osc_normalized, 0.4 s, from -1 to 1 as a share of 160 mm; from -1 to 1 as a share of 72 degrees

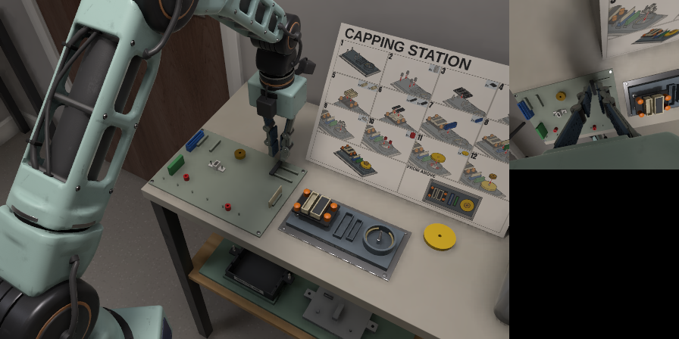R 492 -296 64, 0 0 -100, -57 -82 0, 15. Base. Camera -205 -255 775, 67 1 -74, -5 -100 -6

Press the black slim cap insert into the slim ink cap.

[0.028, 0.015, -0.117, 0.006, 0.006, -0.001, 0.78, 0.000, 0.000, 0.000]
